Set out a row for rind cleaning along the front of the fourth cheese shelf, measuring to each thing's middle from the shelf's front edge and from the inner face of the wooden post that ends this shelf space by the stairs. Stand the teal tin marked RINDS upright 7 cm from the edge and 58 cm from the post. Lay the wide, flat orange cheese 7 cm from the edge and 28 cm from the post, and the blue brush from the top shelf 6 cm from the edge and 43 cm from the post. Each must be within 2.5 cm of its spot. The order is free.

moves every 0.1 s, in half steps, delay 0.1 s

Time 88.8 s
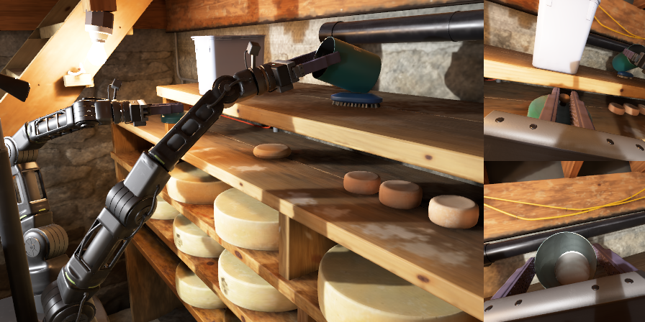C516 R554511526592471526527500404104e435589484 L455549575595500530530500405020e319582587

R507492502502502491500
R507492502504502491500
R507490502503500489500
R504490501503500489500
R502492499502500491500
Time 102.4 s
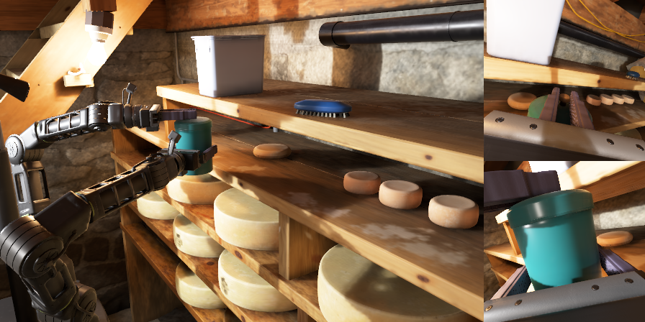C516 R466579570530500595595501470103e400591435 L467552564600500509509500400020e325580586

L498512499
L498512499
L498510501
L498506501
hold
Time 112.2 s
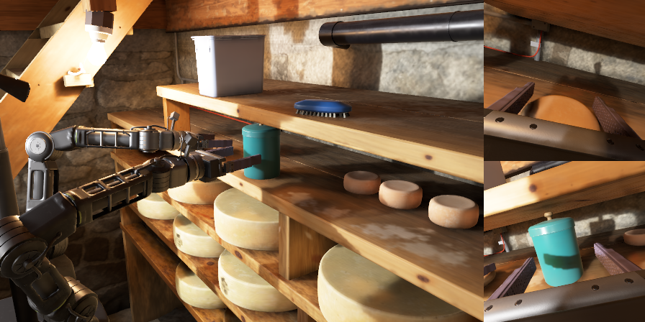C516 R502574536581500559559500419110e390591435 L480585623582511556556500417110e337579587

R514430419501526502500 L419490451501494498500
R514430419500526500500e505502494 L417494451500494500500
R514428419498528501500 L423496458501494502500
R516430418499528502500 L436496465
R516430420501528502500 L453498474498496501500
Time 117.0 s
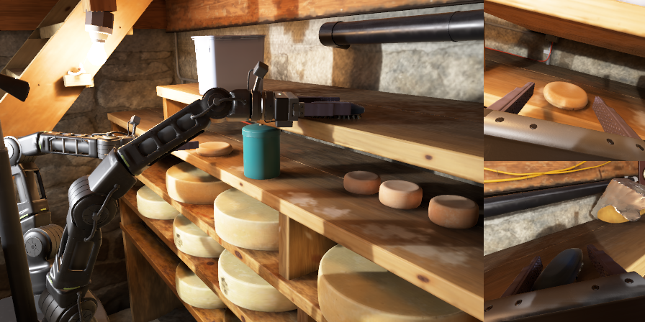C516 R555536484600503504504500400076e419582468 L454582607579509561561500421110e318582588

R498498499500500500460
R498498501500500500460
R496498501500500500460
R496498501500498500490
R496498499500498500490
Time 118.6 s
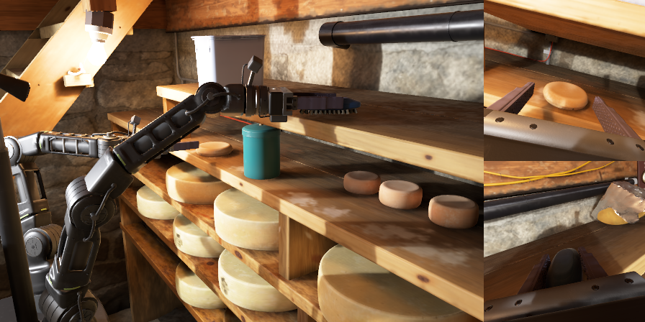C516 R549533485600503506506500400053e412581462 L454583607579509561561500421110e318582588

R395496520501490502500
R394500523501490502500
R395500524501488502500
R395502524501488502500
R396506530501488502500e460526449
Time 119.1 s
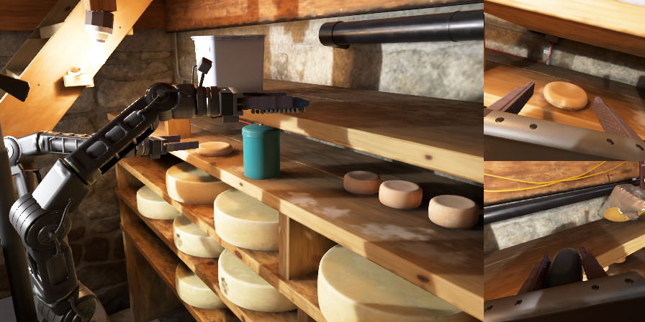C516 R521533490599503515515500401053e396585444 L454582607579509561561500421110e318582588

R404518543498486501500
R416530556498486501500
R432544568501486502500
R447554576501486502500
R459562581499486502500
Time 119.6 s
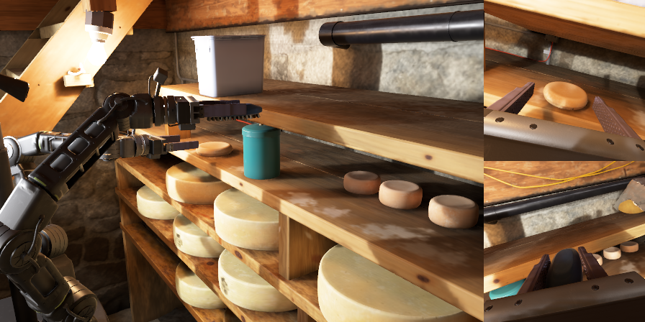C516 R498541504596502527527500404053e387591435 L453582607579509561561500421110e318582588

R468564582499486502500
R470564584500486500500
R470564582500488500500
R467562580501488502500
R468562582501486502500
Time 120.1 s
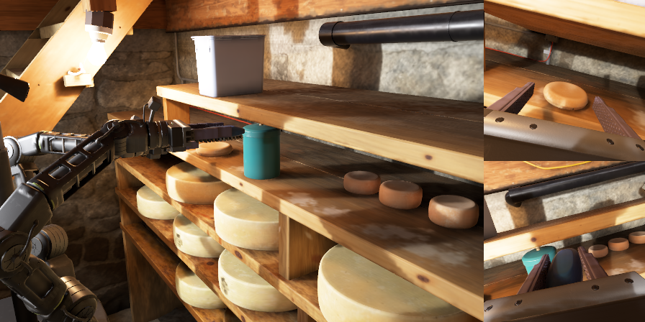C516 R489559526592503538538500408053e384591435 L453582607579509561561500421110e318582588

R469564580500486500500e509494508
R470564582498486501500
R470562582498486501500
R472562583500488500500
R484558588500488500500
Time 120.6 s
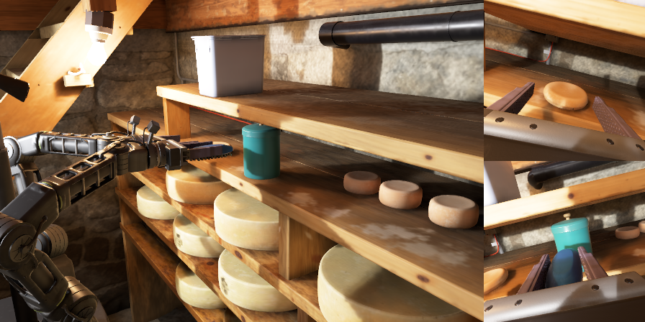C516 R480576549587503549549500413053e388587440 L453582607579509561561500421110e318582588

R498550592500488500500
R519536592500488500500
R537522591500490500500
R552510585500492500500
R558502579502494499500
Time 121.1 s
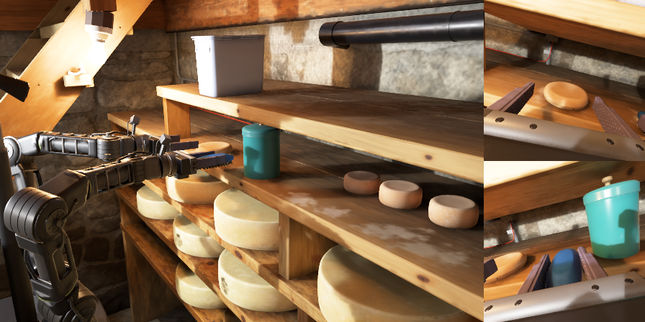C516 R483587572582504557557500418053e399581453 L453582607579509561561500421110e318582588

R554500565502494499500
R544502552
R527508530
R514512513
R505508503
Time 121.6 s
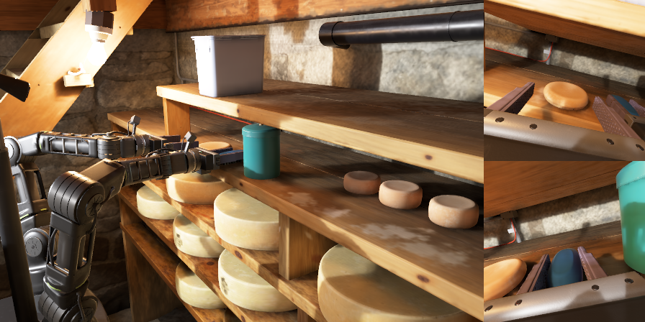C516 R496589589580504560560500420053e411579469 L454582607579509561561500421110e318582588

hold
hold
hold
R499500496500498500530
hold
hold
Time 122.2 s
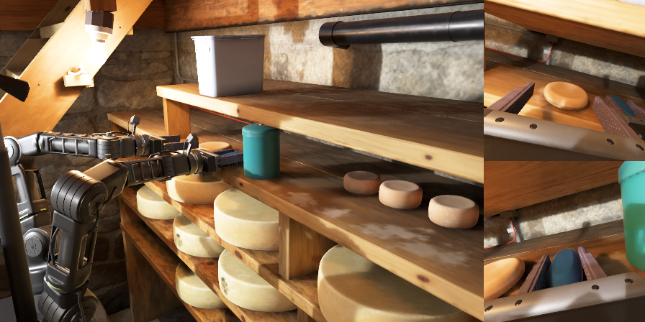C516 R496590589579503561561500421053e412579469 L453582607579509561561500421110e318582588

hold
hold
hold
hold
hold
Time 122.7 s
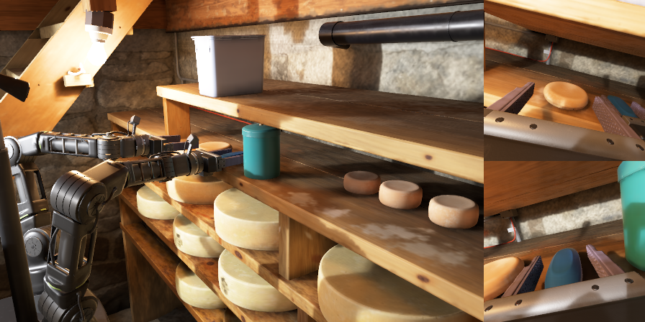C516 R496590589579503561561500421083e412579469 L454582607579509561561500421110e318582588

R486498489
R465496473
R444492458
R432490451
R431488449
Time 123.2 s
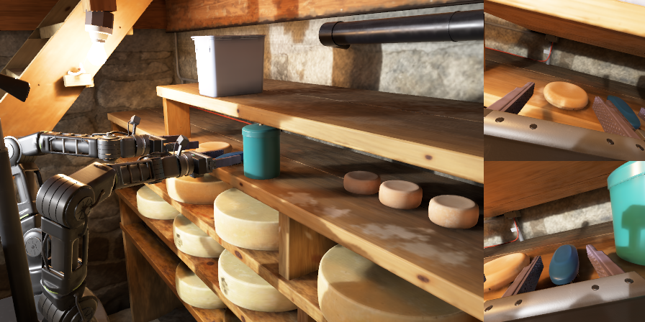C516 R488589583579503561561500421083e407579463 L454582607579509561561500421110e318582588

R438486451
R449486461498502501500
R461490474
R477494484
hold
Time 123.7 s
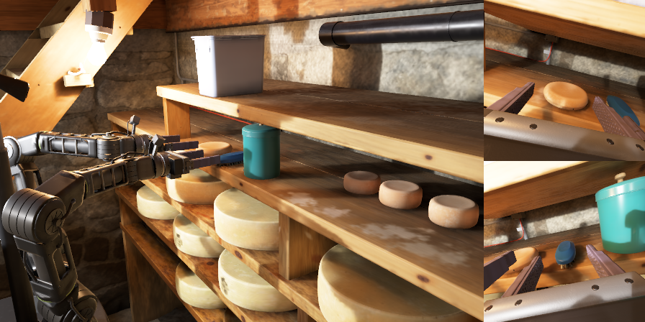C516 R474586572580503560560500420083e395582450 L453582607579509561561500421110e318582588

hold
hold
hold
hold
R499498498
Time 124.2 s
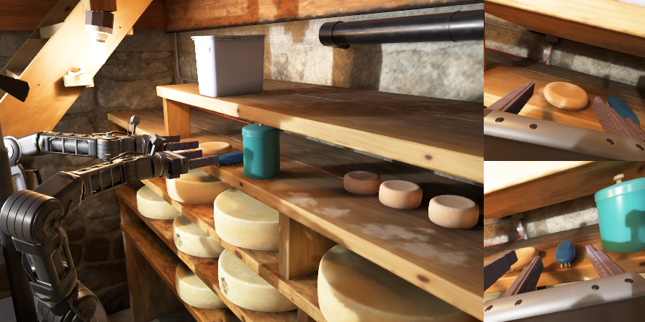C516 R474586572580504560560500420083e395582450 L453582607579509561561500421110e318582588

hold
hold
hold
hold
hold
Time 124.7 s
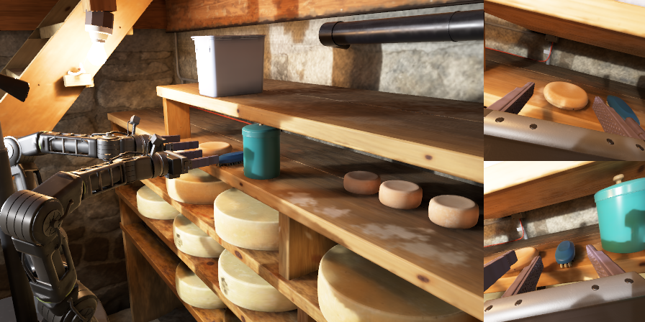C516 R474586572580504560560500420083e395582450 L453582607579509561561500421110e318582588

done
